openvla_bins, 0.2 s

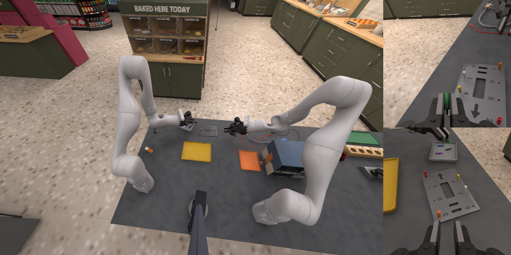R 259 15 923, -77 12 63, 36 -74 58, 16. L 22 -50 957, 82 -1 58, 32 84 -44, 6. Camera 820, 0 -62 -78

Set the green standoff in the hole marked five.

125 126 127 128 124 130 48 136 129 122 123 144 143 22
